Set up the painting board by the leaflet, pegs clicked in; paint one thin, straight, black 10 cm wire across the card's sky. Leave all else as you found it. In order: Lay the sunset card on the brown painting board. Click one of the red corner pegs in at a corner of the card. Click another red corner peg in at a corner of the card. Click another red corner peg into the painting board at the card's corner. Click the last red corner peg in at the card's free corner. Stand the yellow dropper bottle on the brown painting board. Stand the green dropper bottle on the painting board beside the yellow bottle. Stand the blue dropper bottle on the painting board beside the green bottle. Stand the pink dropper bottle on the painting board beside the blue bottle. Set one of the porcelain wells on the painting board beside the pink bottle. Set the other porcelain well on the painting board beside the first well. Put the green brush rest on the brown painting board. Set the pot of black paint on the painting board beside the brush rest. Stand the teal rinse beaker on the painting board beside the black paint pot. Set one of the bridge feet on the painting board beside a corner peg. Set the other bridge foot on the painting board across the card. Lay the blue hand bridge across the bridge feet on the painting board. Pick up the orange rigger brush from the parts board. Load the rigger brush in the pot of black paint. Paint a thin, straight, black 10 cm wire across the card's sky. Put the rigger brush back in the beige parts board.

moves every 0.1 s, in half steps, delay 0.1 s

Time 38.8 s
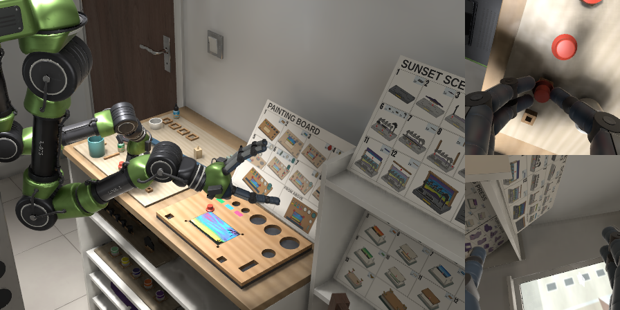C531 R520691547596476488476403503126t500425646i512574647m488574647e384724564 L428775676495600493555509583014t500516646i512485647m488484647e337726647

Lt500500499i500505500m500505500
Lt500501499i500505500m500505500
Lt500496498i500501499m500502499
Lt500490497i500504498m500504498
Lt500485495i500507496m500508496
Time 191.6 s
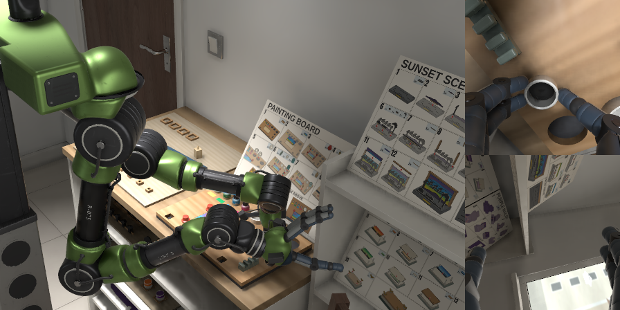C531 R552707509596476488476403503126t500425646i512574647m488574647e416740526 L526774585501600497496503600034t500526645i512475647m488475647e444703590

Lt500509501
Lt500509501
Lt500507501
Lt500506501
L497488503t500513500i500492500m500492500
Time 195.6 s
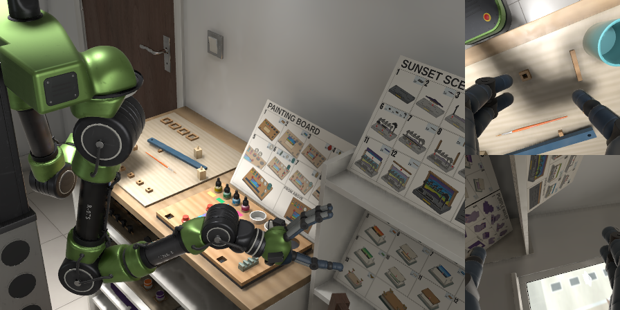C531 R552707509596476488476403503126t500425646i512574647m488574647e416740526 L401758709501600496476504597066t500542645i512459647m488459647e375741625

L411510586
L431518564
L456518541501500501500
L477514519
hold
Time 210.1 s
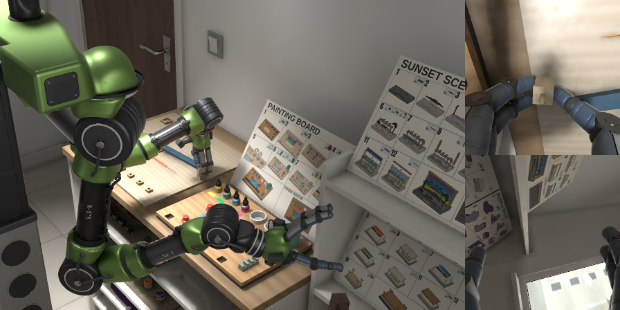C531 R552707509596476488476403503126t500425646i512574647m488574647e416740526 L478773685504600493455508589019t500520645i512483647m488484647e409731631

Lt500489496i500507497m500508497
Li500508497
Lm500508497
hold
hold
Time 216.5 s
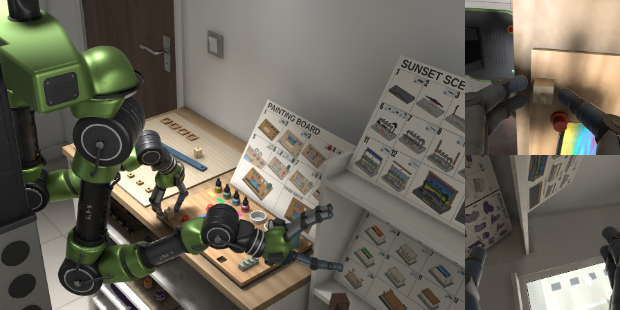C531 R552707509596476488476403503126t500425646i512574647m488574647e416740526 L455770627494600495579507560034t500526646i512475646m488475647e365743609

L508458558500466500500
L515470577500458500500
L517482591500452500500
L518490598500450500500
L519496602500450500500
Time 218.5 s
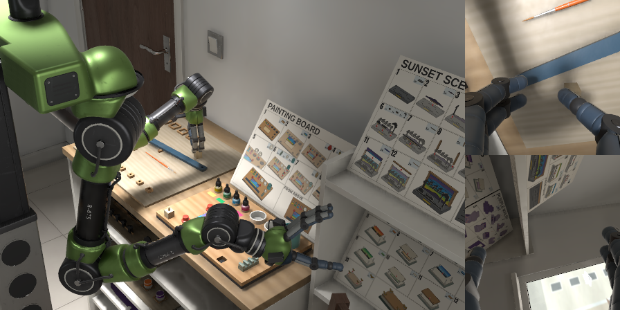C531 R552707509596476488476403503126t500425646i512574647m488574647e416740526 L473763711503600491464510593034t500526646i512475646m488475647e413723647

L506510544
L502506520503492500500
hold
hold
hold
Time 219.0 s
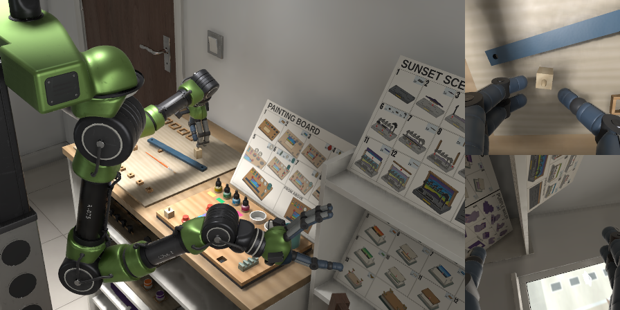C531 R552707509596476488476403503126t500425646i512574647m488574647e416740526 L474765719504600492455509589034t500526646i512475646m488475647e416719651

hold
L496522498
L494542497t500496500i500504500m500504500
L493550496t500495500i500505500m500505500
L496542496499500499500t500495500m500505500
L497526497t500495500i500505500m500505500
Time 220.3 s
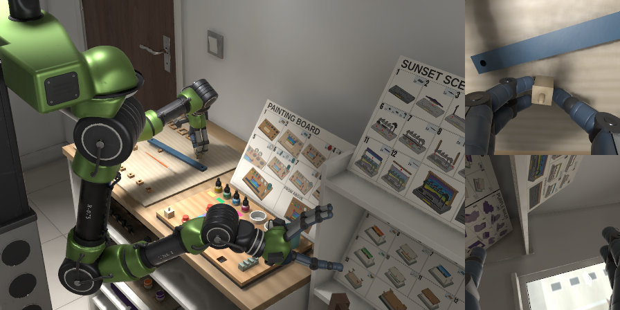C531 R552707509596476488476403503126t500425646i512574647m488574647e416740526 L474774719504600492455509589017t500517645i512483646m488483647e415721650

Lt500489496i500508497m500509497
hold
L499486496
L500464492500502500500
L502442470500508500500
L509430437500516500500
L513436400500524500500
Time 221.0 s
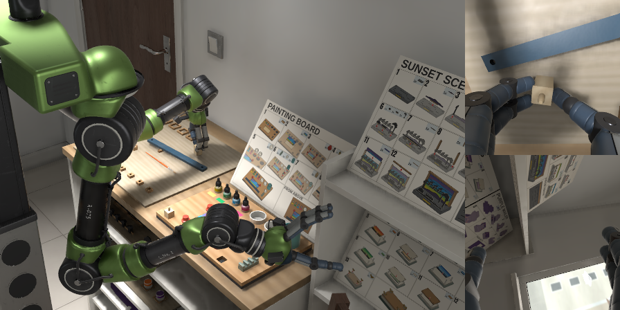C531 R552707509596476488476403503126t500425646i512574647m488574647e416740526 L474767715504600492458509590017t500517645i512483646m488483647e414722648

L518450373500530500500
L519470359500532500500
L520484352500536500500
L520494349499538501500
L520496349499538501500
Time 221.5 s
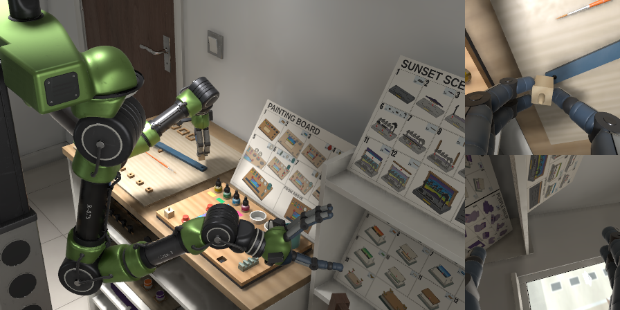C531 R552707509596476488476403503126t500425646i512574647m488574647e416740526 L478760688502600492479508597017t500517645i512483646m488483647e410730634

L520498349499540501500
L520498349499540501500
L522500351499542499500
L522500351499542499500
L522500351499544499500
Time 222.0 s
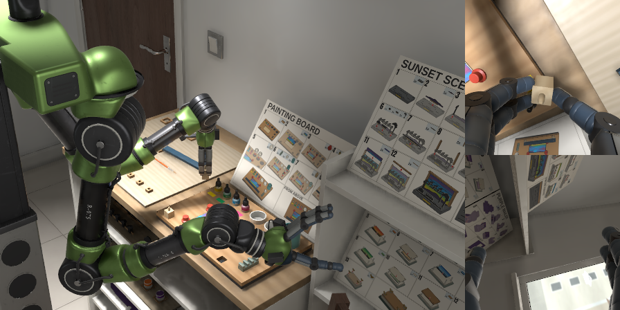C531 R552707509596476488476403503126t500425646i512574647m488574647e416740526 L483760659500600492507508599017t500517645i512483646m488483647e405735621

L520500349499544501500
L520498349499544501500
L520500349499546501500
L522498351499546499500
L522498351499546499500
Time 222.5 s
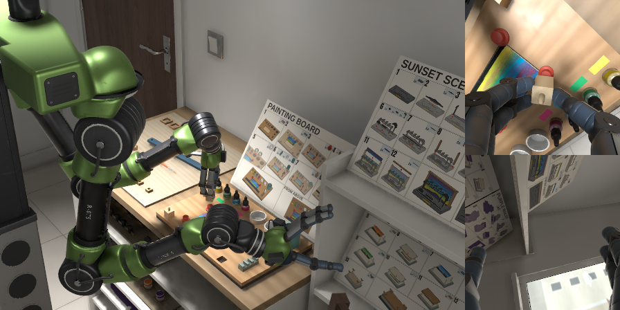C531 R552707509596476488476403503126t500425646i512574647m488574647e416740526 L487760629496600492537508593017t500517645i512483646m488483647e403737611

L520498352499546499500
L519498351497544500500
L519500351497544500500
L520502349497544500500
L520510355499542499500
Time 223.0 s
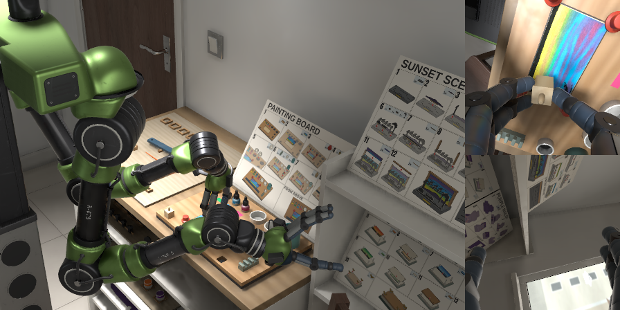C531 R552707509596476488476403503126t500425646i512574647m488574647e416740526 L492760599494600493563509577017t500517645i512483646m488483647e405736603

L517520363499540499500
L515532390499532499500
L508542427499522499500
L504540461
L499526484
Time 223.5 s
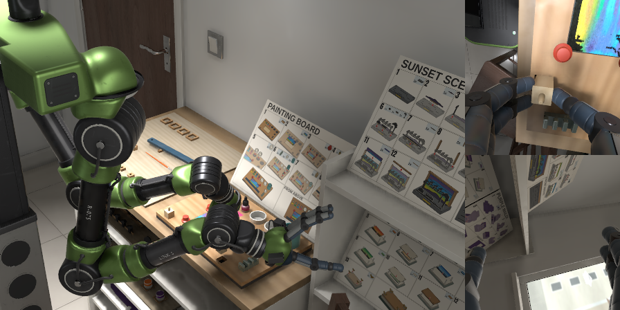C531 R552707508596476488476403503126t500425646i512574647m488574647e416740526 L495767579493600495578509562017t500517645i512483646m488483647e406735597

L497512494
hold
hold
hold
L497500497501500501500
L499500496
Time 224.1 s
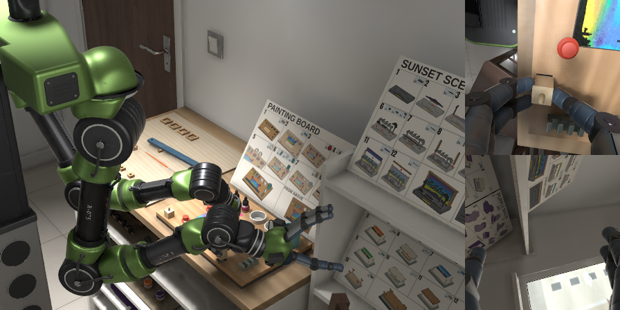C531 R552707509596476488476403503126t500425646i512574647m488574647e416740526 L495768578493600494578509562017t500517645i512483646m488483647e406735597

L499502496
L497504497
L497506500
L497506500
L497506500
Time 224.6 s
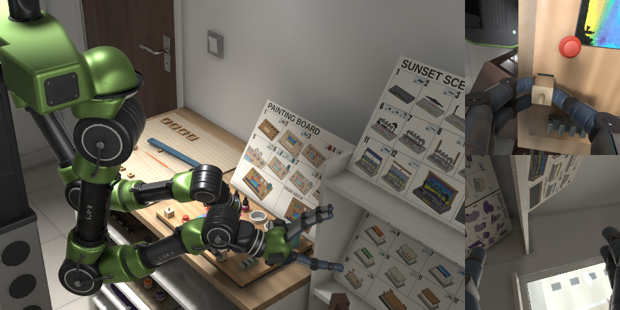C531 R552707509596476488476403503126t500425646i512574647m488574647e416740526 L495769577493600495578509562017t500517645i512483646m488483647e406735596

L497506500
L497508500
L497508500
L497510500
L497514500
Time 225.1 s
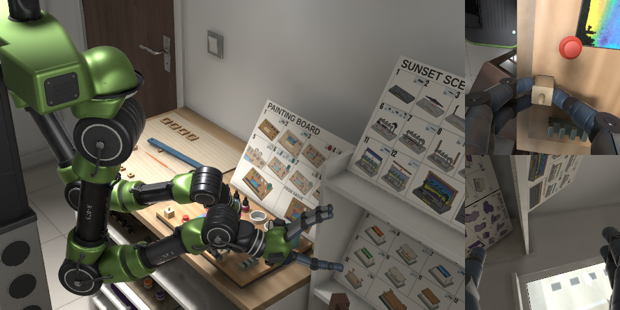C531 R552707509596476488476403503126t500425646i512574647m488574647e416740526 L495771578493600495578509562017t500517645i512483646m488483647e406735597

L497516500
L497514500
hold
hold
hold
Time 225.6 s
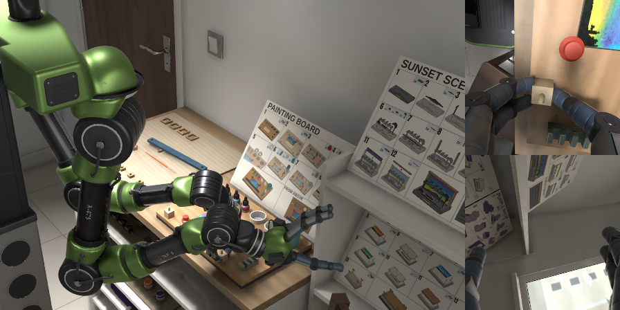C531 R552707509596476488476403503126t500425646i512574647m488574647e416740526 L495773578493600495578509562017t500517645i512483646m488483646e405735597

hold
Lt500495499i500504499m500505499
Lt500501500i500501500m500501500
Lt500502500i500499500m500499500
Lt500503500i500497500m500497500
Lt500503500i500496500m500496500
Lt500506500i500494500m500493500
hold
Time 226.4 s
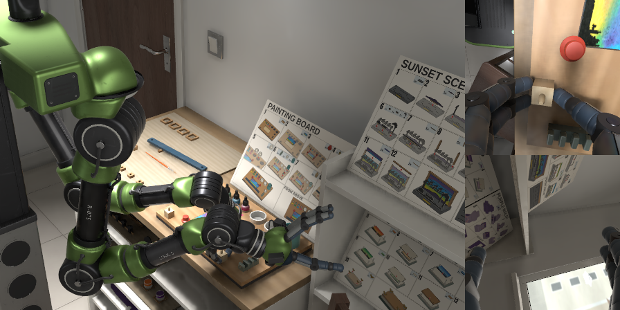C531 R552707509596476488476403503126t500425646i512574647m488574647e416740526 L495774577493600495578509562024t500521645i512480646m488480647e405735597

hold
Li500498500
hold
L499494501
L497486500
L497478500
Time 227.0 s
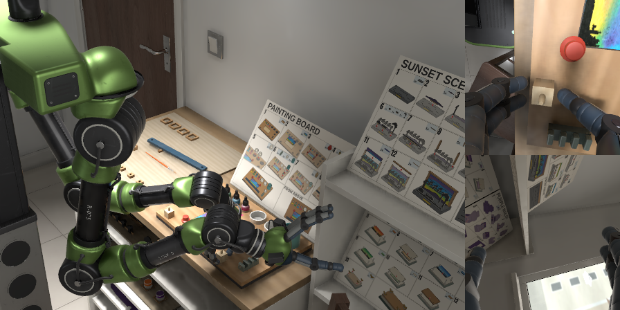C531 R552707509596476488476403503126t500425646i512574647m488574647e416740526 L495773578493600495578509562034t500526645i512475646m488475647e405735597

L497476500
L497480500
L499486501
hold
hold
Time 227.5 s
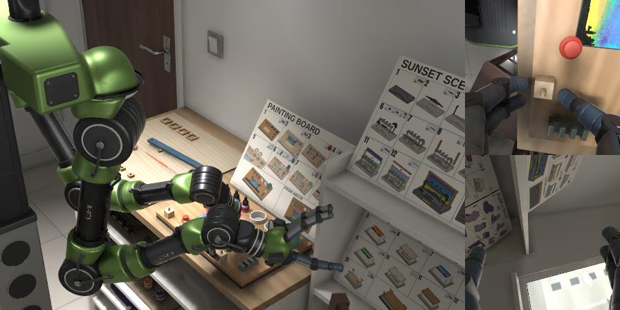C531 R552707509596476488476403503126t500425646i512574647m488574647e416740526 L495770578493600495578509562034t500526645i512475646m488475647e406735597

L497498500
hold
Lt500501500
Lt500508502i500493502m500493502
Lt500522504i500478504m500477504
Lt500534503i500461502m500464502
Lt500539499i500460499m500463499
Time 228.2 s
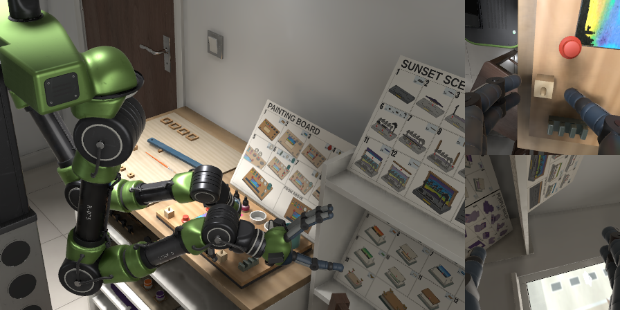C531 R552707509596476488476403503126t500425646i512574647m488574647e416740526 L495770577493600495578509562073t500545649i512455651m488455651e406735596

Lt500527497m500473496
Lt500517496i500485496m500483496
Li500494498
Lm500496499
L497498503t500497500i500503500m500504500
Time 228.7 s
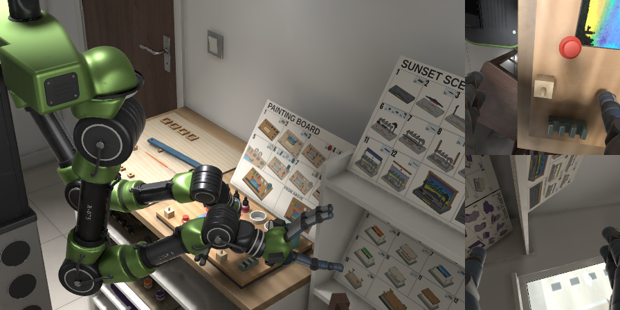C531 R552707509596476488476403503126t500425646i512574647m488574647e416740526 L495770578493600495578509562126t500575646i512426647m488426647e406735596

L497490511t500488500i500512500m500512500
L498482521
L498480532t500490499i500510499m500510499
L497482541500498500500t500490499i500510499m500511499
L497488547t500489500i500511500m500511500
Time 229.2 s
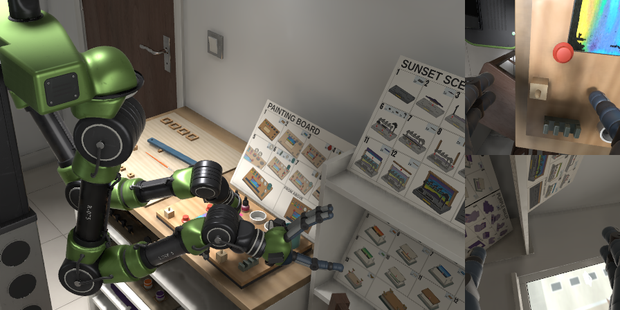C531 R552707509596476488476403503126t500425646i512574647m488574647e416740526 L495767582493600495578509562101t500560646i512442647m488442647e406735598

L497492549503496500500t500488500i500511500m500512500
L498494548t500488499i500512499m500513497
L498496548t500488494i500511495m500512493
L498498548501498499500t500488489i500512490m500513487
L497498549t500487485i500513485m500512487
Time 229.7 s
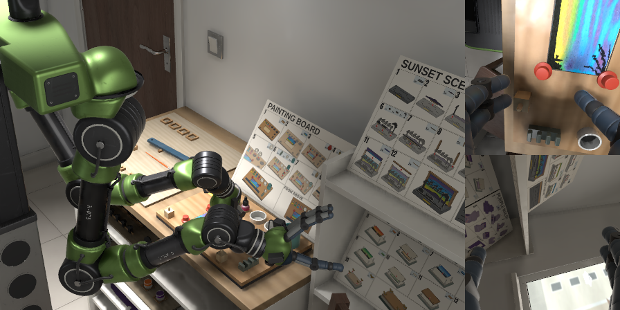C531 R552707509596476488476403503126t500425646i512574647m488574647e416740526 L495766591493600496577508564062t500541640i512460642m488462640e405735601

L497498549501496499500t500489489i500511489m500511491
L497498549t500489494i500510493m500509496
L497498549501496499500t500500499i500499500m500499499
L497500549t500495498i500504499m500504499
L497500549501496499500t500498499i500501499m500501499
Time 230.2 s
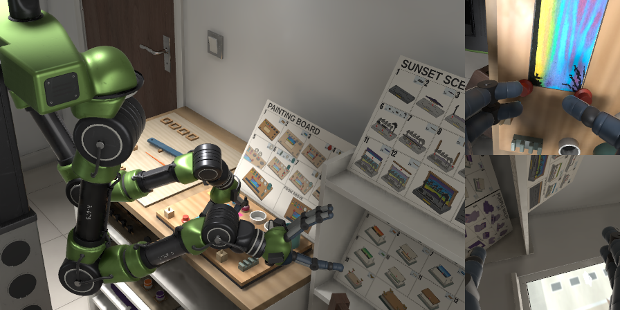C531 R552707509596476488476403503126t500425646i512574647m488574647e416740526 L495766601494600496575507565041t500529630i512471632m488472631e404736604

L498500548t500494498i500505498m500505499
L498498548t500498501i500503500m500502500
L497498547501498499500t500498500i500502500m500502500
L496498539t500501501i500500501m500500501
L496498531501498499500i500501500
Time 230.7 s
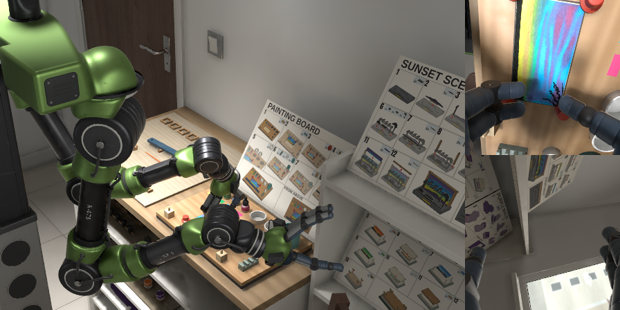C531 R552707509596476488476403503126t500425646i512574647m488574647e416740526 L495766610494600496574507567032t500525629i512475630m488476630e403737607

L498498518
hold
hold
L499498501
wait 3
B500501500
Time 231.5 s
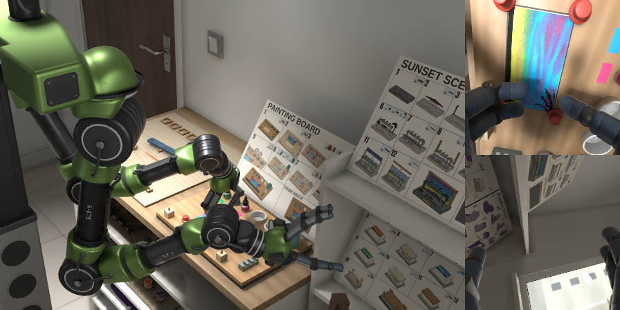C531 R552707509596476488476403503126t500425646i512574647m488574647e416740526 L495766613494600497574506567033t500526629i512476631m488475631e403737607

B498508500
B495521500
B491536500
B488548500
B485556500
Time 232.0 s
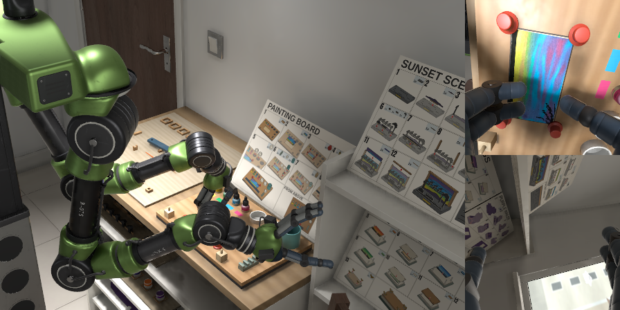C531 R542707516596476488476403503126t500425646i512574647m488574647e405740534 L485766620494600497574506567033t500526629i512476631m488475631e392737615

B485560500
B485558500
B487552500
B489541500
B493527500
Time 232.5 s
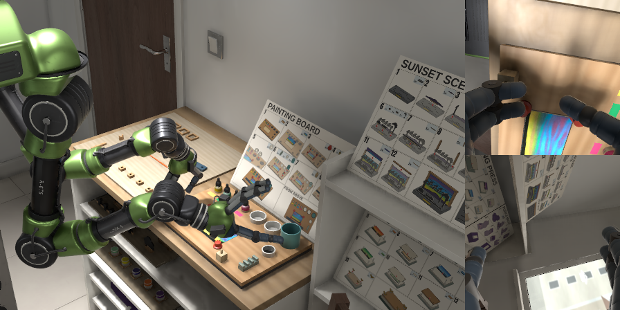C531 R518707534596476488476403503126t500425646i512574647m488574647e383740551 L461766638495600497574506567033t500526629i512476631m488475631e370737632

B497512500
hold
hold
hold
hold
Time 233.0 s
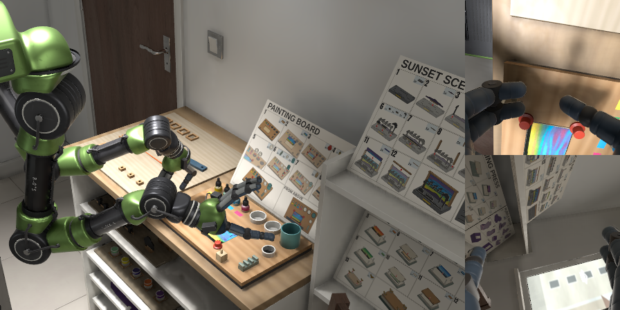C531 R517708535596476488476403503126t500425646i512574647m488574647e381740553 L460766639494600497574506567033t500526629i512476631m488475631e368737634

hold
hold
hold
hold
hold
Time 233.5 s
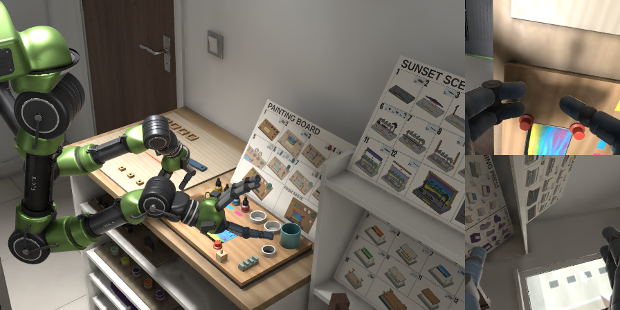C531 R516707535596476488476403503126t500425646i512574647m488574647e381740553 L459766640494600497574506567033t500526629i512476631m488475631e367737634

hold
hold
L496498523500498500500
L497498549501496499500
L499500586501494499500
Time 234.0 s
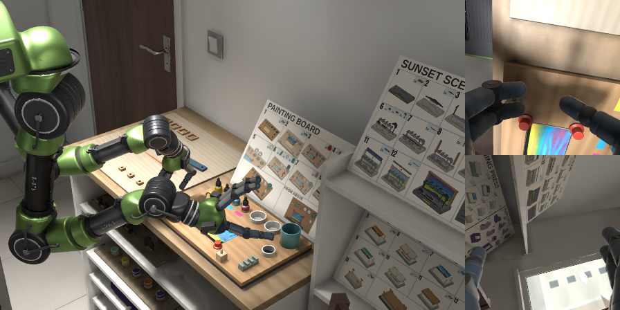C531 R516707535596476488476403503126t500425646i512574647m488574647e381740553 L459766642494600497573506568033t500526629i512476631m488475631e368737635

L499500613503494497500
L499500630504494499500
L498498639504492499500
L498498641504492499500
L498498644503492497500
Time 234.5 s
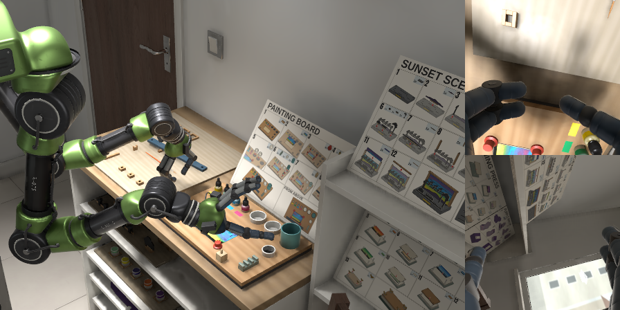C531 R516707535596476488476403503126t500425646i512574647m488574647e381740553 L460766667495600499570504571033t500526629i512476631m488475631e369736642

L497498646504494499500
L500498646504494499500
L500498646504496499500
L498502644504496499500
L498506639506498497500
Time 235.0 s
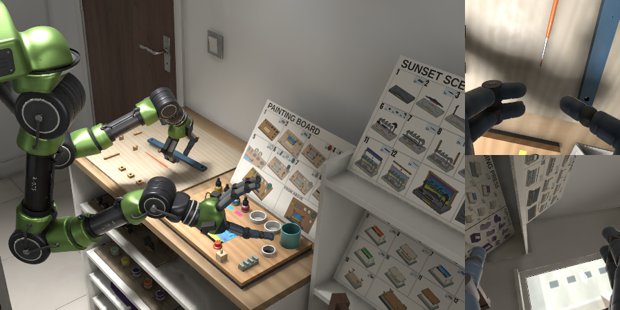C531 R516707535596476488476403503126t500425646i512574647m488574647e381740553 L460766695496600500567503574033t500526629i512476631m488475631e373733652

L497512629
L497522599
L496526569503502497500
L496524537
hold
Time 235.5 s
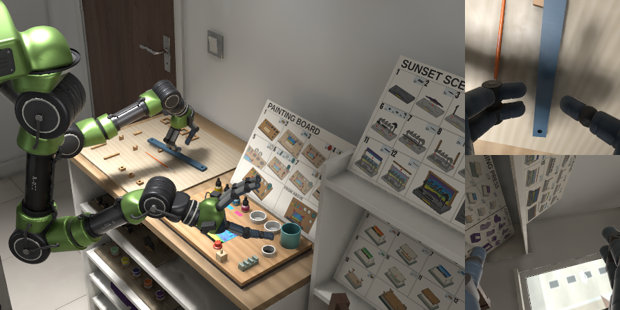C531 R516707536596476488476403503126t500425646i512574647m488574647e381740553 L460770715497600502567501574033t500526629i512476631m488475631e375730659

L498504504
hold
hold
L497514497
L496532496501500501500
L496546496
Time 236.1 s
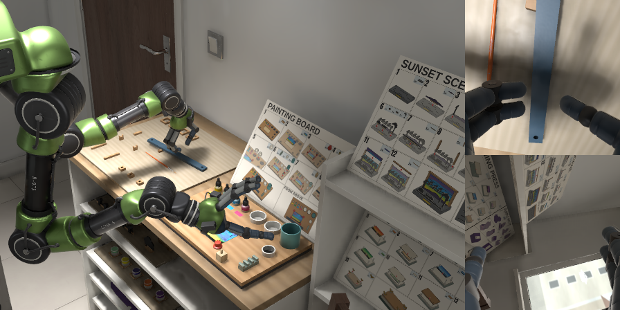C531 R516707535596476488476403503126t500425646i512574647m488574647e381740553 L460772715497600503568500574033t500526629i512476631m488475631e375730659

L496550496
L497542497
L496532498
hold
L497508500
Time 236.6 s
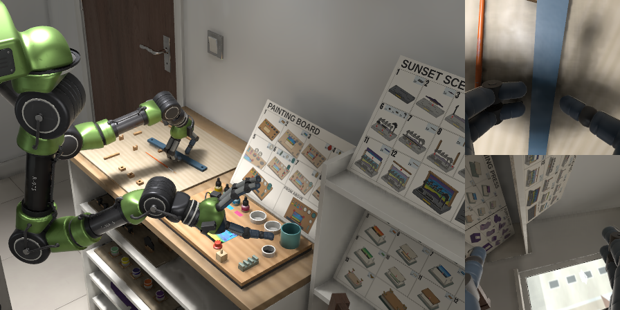C531 R516707536596476488476403503126t500425646i512574647m488574647e381740553 L460781715496600503568500574033t500526629i512476631m488475631e374731658

hold
Lt500496500i500504500m500505500
Lt500495500i500505500
Lt500495500i500505500m500505500
Lt500495500i500505500m500506500
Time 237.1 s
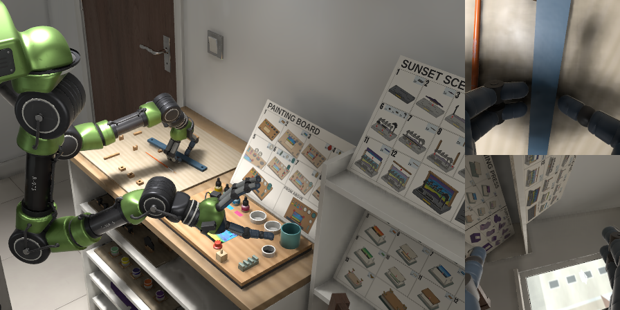C531 R516707535596476488476403503126t500425646i512574647m488574647e381740553 L460781715496600503568500574026t500522629i512479631m488479631e374731658

Lt500495500i500505500m500505500
Lt500500499i500501500m500503500
Lt500493496i500505498m500505497
Lt500486491i500510495m500510494
Lt500481487i500514492m500514491
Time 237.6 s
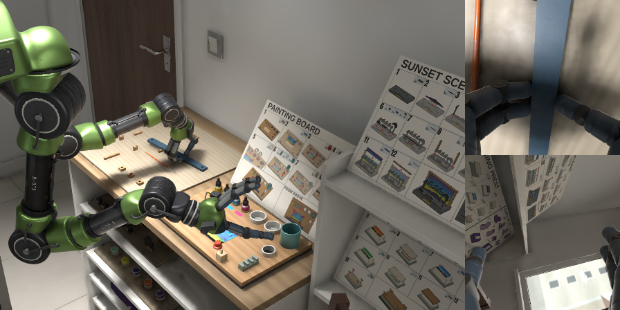C531 R516707535596476488476403503126t500425646i512574647m488574647e381740553 L460781715496600503568500574020t500519629i512482631m488483631e374731658

Lt500483489m500514492
Li500514492
Lt500484491
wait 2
L499490499
L499482499
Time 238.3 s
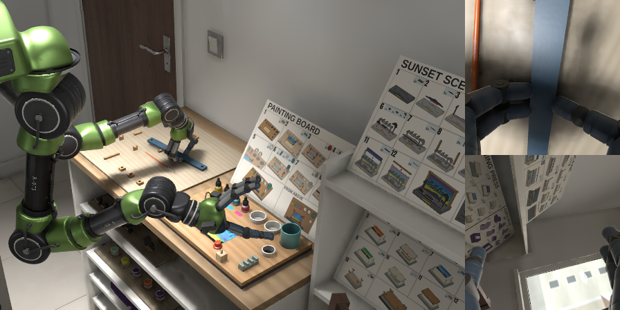C531 R516707535596476488476403503126t500425646i512574647m488574647e381740553 L460781715496600503568500574018t500517627i512483630m488483630e374731658

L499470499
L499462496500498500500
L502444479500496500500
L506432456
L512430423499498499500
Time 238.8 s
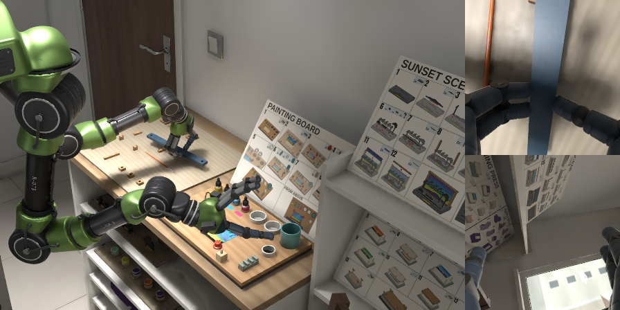C531 R516707536596476488476403503126t500425646i512574647m488574647e381740553 L460773712497600503567500575018t500517627i512483630m488483630e375731657

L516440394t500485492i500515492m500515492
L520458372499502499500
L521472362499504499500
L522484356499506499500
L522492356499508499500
